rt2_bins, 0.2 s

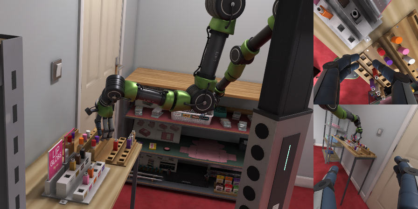R 469 -91 113, -3 100 1, 90 2 43, 126, tips 0 -75 146, 12 74 147, -12 74 147. L 313 577 124, 1 1 -100, 100 -4 1, 29, tips 0 24 145, 12 -22 147, -12 -22 146. Base. Camera -835 1248 705, 74 -60 -31, -61 -79 10

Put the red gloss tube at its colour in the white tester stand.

0 128 128 128 128 128 128 0 128 128 128 128 128 128 128 128 128 146 96 124 128 129 127 197 128 128 128 128 128 128 128 128 128 128 128 128
